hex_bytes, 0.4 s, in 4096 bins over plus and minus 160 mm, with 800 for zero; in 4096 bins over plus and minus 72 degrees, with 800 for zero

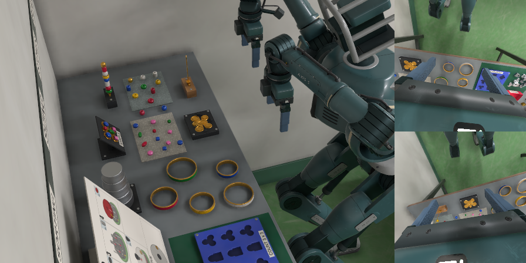R 101 982 1429, 0 100 0, 20 0 -98, 110. L 155 997 1156, 0 100 0, 20 0 -98, 110. Base. Camera 1227, -4 67 74, 100 6 0

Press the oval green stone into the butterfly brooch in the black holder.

800800800800800800000800800800800800800000C30A1B856
